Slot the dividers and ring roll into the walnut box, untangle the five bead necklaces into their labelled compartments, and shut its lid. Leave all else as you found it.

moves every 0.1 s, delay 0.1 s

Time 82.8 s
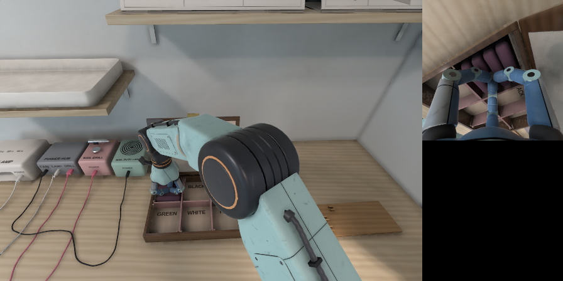C539 R461647360502600504583496556005t500489631i509505632m492505632e509549296 E492539

Rt501503498
Rt501503498
Rt501503498
Rt501503498i488499493
Rt501503498
Rt501503498
Rt501503498m510498493
Rt500502499i491498495m508498495
Rt500501499i497500498m503499498
Rt500499500i501500500m499500500
Rt500497500i503502500m497502500
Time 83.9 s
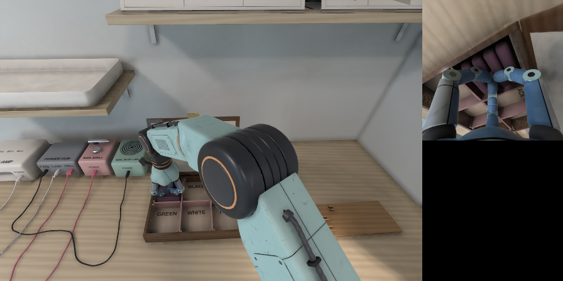C539 R461648360502600504583496556005t500489631i510505632m492505632e509550296 E492539

Rt500496500i503502500m496502500
Rm497502500
hold
hold
hold
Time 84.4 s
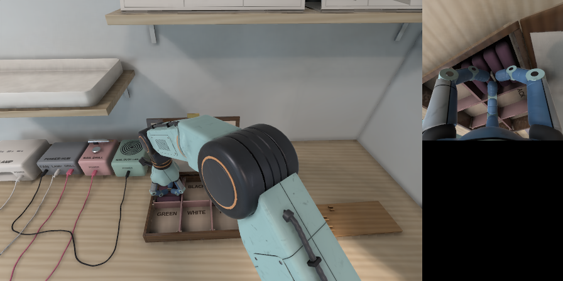C539 R461648360502600504583496556013t500485631i513507632m488507631e509550296 E492539

hold
R501493499503502499500
R502485499506505498500t500498500i502501500m497502500
R509478500508509497500t500498501m497502501
R520476500510511497500
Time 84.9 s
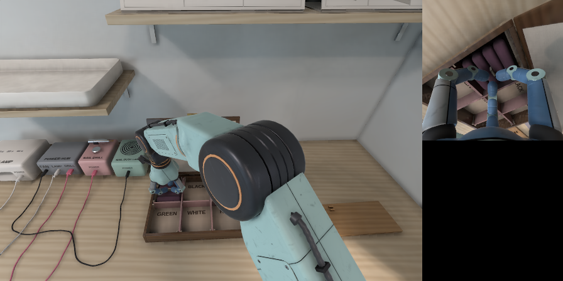C539 R462644360504599510586492551015t500484631i514508632m487508631e510547294 E492539

R535481501510511497500i501501501
R547490501509510496500t500499501
R553495502508509496500
R553496502508509497500
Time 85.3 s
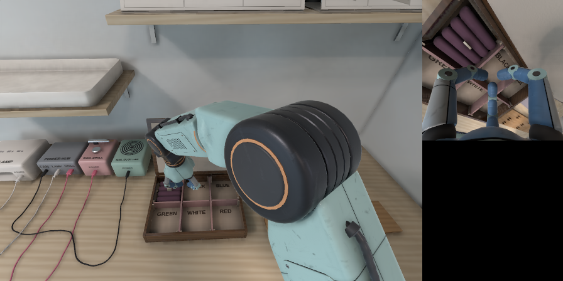C539 R478637361511597523592481535019t500483632i515509633m485509632e517536288 E492539

R554496502508509497500
R553496502508509497500
R552497502508509497500
R553497501507509496500
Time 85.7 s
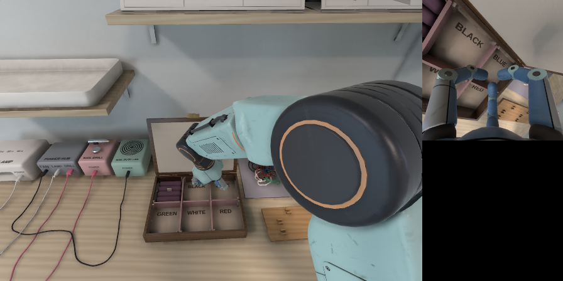C539 R502636362518593532595475519019t500482632i515509633m485509632e527528283 E492540

R554497501507509496500
R553497502508509497500
R552497504508509497500
R551497507506510498500
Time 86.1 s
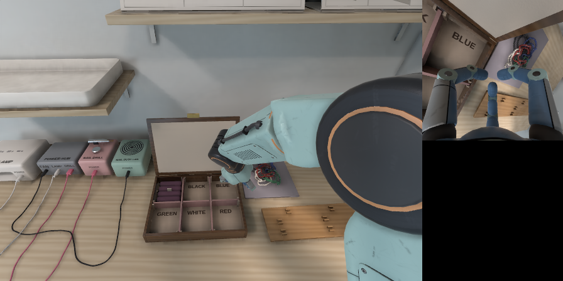C539 R526634363527588540595469503019t500482632i515509633m485509632e535524278 E492540

R547497515503513501500
R540497523500516504500
R529498528497516507500
R520499530495514509500
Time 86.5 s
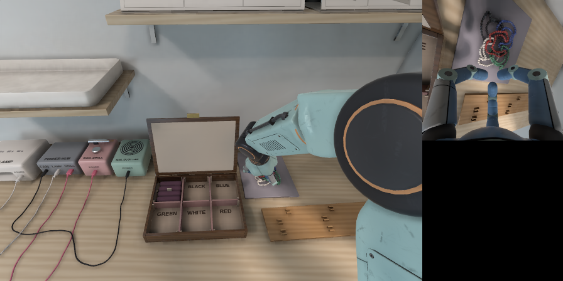C539 R545633370532588536595473482019t500482632i515509633m485509632e540524280 E492539

R513499530494514509500
R509499531494513510500
R507499531493513511500
R507500530493513511500
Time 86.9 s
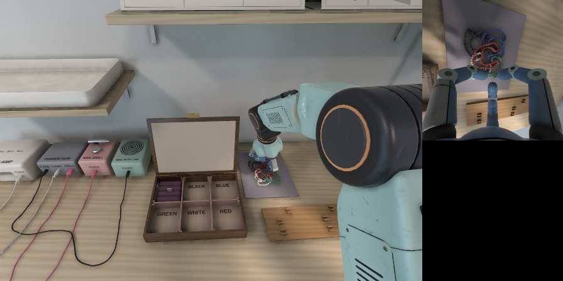C539 R551633383523595521592485464019t500482632i515509633m485509632e543532292 E492539

R506502527494513511500
R505503524494513511500
R504505517494511510500
R503507511494510509500
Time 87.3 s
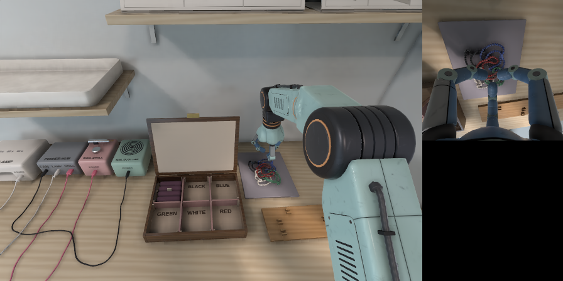C539 R552633394510599507585495448019t500482632i515509633m485509632e547546305 E492539

R502506506496508507500
R501505502498505504500
R501504500498503503500
R500502500499502502500
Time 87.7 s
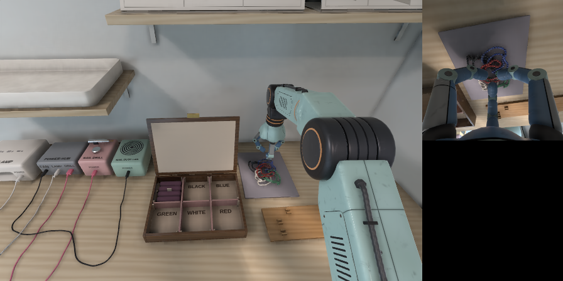C539 R553636396501600501580500440019t500482632i515509633m485509632e550554311 E492540

hold
R500500500
hold
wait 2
R498508497t500493500i506503500m494504500
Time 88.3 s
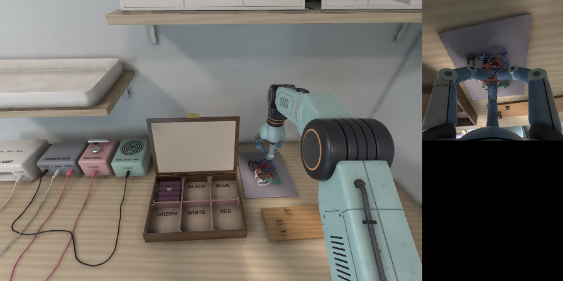C539 R553636396500600500579500439019t500482632i515509633m485509632e551555312 E492539

R496517495
R496522494
R496524494
R497520496
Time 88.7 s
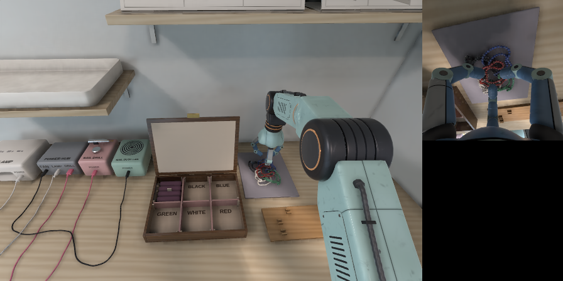C539 R552643395500600500579500439031t500476633i520511633m480512632e550555312 E492539

R498515498
R500510500
R500507500
hold
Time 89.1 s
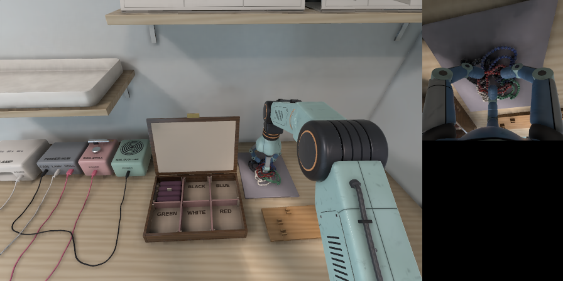C539 R551650394500600500579500439033t500475632i521512633m479512632e550557312 E492539

R500501500
Rt500506500i495497500m504497500
hold
Rt500505500
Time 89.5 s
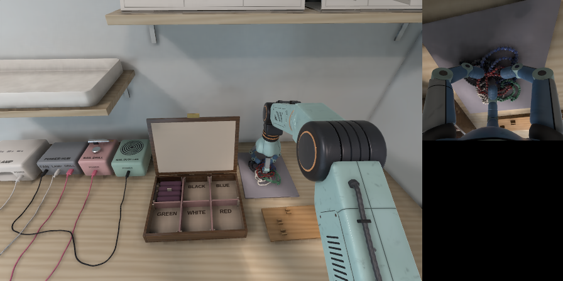C539 R551651394500600500579500439031t500477633i520511633m480512632e550557313 E492539

Rt500504500i495497499m504498500
Ri495497500m504498500
Rt500503500m504498500
Rt500504500i496498500m504498500
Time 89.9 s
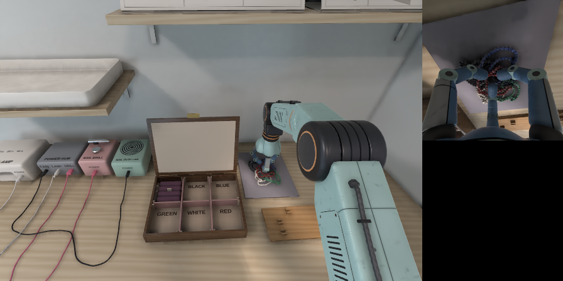C539 R551651394500600500579500439018t500483633i514508633m485509632e550557313 E492539

Rt500504500i495497500m504498500
Rt500504500m504498500
Rt500504500i495497500m504497500
Rt500505500i495497500m504497500
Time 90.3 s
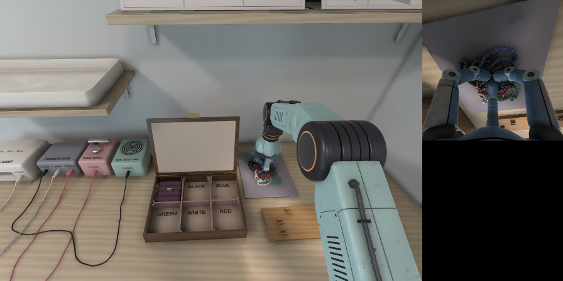C539 R551650394500600500579500439008t500487633i509505633m489507633e550557313 E492539

Rt500505500i495497500m504497500
Rt500505500i495497499m505498500
Rt500505500i494497499m505498500
Rt500506499m506497499
Rt500507498m507496498
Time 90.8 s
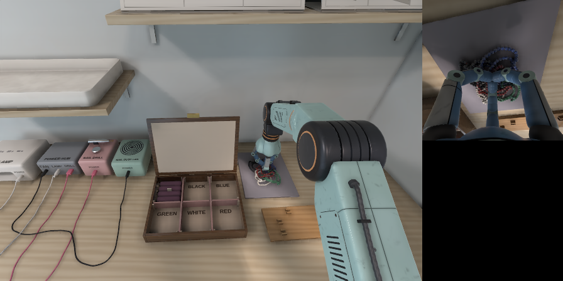C539 R551650394500600500579500439000t500492635i505503636m493504635e550557313 E492539

Rt500504497i495497496m504498497
Rt500506495i491494493m508496494
R500499500t500509493i488493490m510494491
R500491499i487492490m512493491
R500481499502500501500
R500471498507500503500i488492490
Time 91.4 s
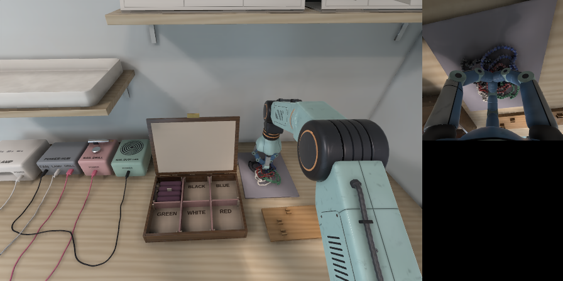C540 R551648393500600501579501439000t500494634i505504636m494504635e550556312 E492540

R499465497512500505500m511494491
R499462496515500506500
R499463496516501506500t500503498i497498496m504498497
R499463496517501506500
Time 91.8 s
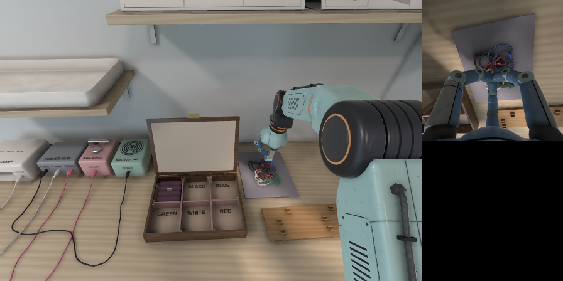C539 R550633393492598519578518440000t500494634i505503636m494504635e551542302 E492539

R499463496517500506500i498498496
R499463496516500506500i496497496
R499464496516500506500t500503497m504497496
R498467496515500506500m505497496
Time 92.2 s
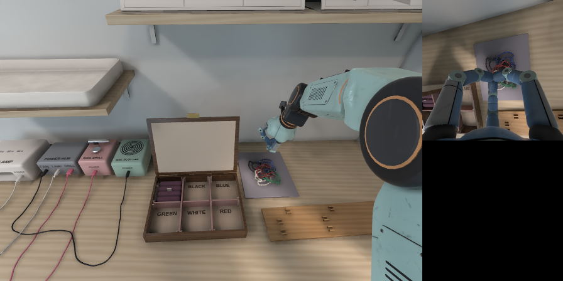C539 R549616391484589544575539447000t500494634i506504635m494504635e551528287 E492539

R499471497514500505500i495497496
R500477498511500504500t500504497i495497495m505496496
R499484499507499503500
R499489499505499502500i495497496
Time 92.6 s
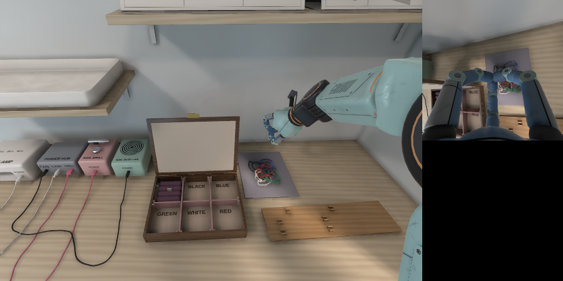C539 R549604391478578559572554456000t500493634i506504634m494504634e551521276 E492540

R500492499504500501500m505497496
R500496499
R500499500
R500500501500500501500t500503498
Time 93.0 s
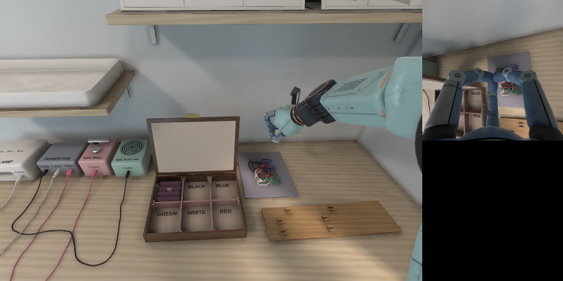C539 R549601390477574563572557459000t500494633i506504634m494504634e551520273 E492539

hold
hold
R500505499497499498500i495498496
R501512498494498497500t500498498i499500497m501500497
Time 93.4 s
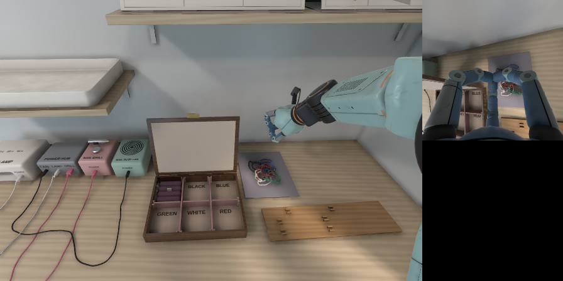C539 R549601390477575562571557459000t500494633i506504634m494504634e551520273 E492540

R502519497490498496500t500490500i507504498m493504499
R503523496488497494500t500485501i512507499m489507499
R504526496486496493500t500488500m489506500
R504528496485496493500m493504500
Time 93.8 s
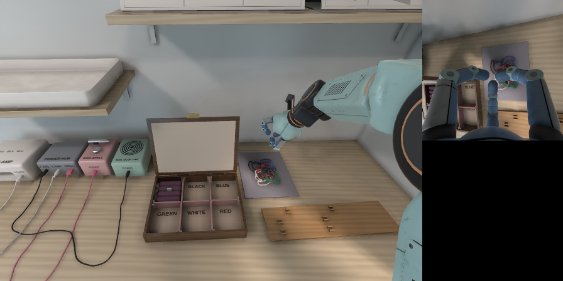C539 R550610389480585549577544454017t500482633i514509632m487509632e551522278 E492540

R503529496485497493500t500499499i502501500m497501500
R503529496485497493500
R503528495485496492500
R503528495485496492500t500501500i500499500m501499500
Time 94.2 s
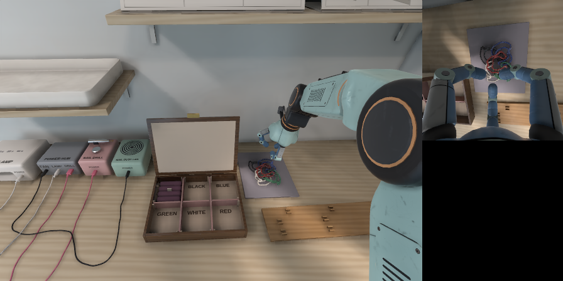C539 R552623386488595527583525450026t500479632i518511633m482511632e552529288 E492539

R503527496486497493500
R503524497487497494500
R502518497490497496500
R501513498493498497500
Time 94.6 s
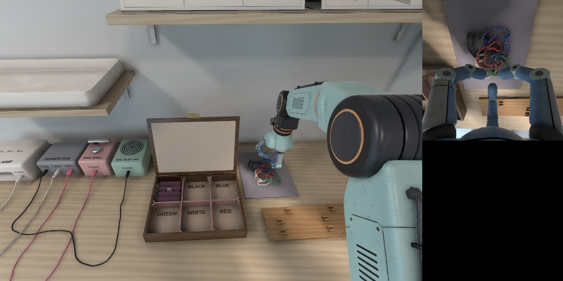C539 R553634384497600507587506452024t500480632i518510633m483510632e551538299 E492539

R501509498496499498500
R500507499497499498500
hold
R500501500499500500500
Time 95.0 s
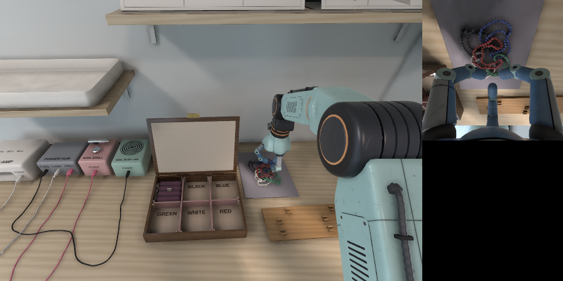C539 R554638383500600500588500453024t500480632i518510633m483510632e550543303 E492539

R500500500
hold
hold
R500501500500497500500t500498500i502501500m498501500
R499503499500493500500
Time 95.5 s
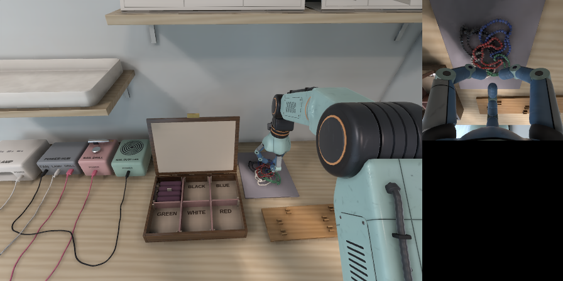C539 R554638383500600500588500453024t500480632i518510633m483510632e550543303 E492540

R498504499500488500500
R498505499500485500500t500499500
R498506498500483500500
R498506498500482500500
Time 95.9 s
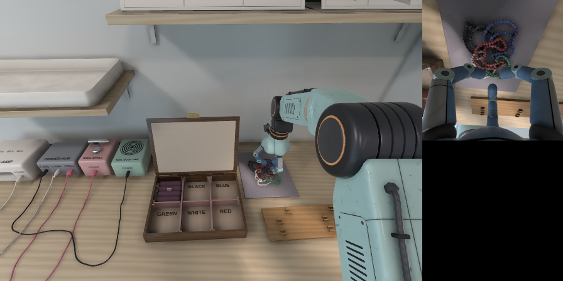C539 R553640383500600500595500468028t500478632i519511633m481511632e550543303 E492539

R498506498500482500500
R498506498500482500500
R497506498500482500500
R497506499500482500500
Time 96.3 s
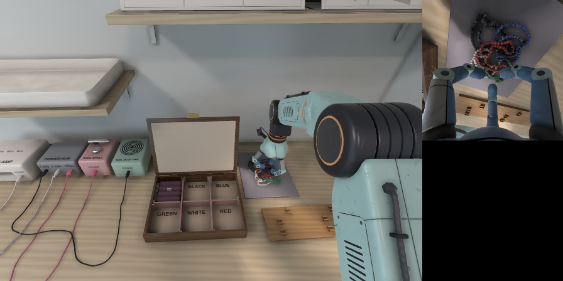C539 R552643382500600500600500495028t500478632i520511633m481511632e550544303 E492539

R498507499500482500500
R498507498500483500500
R498506498500485500500
R499507499500487500500
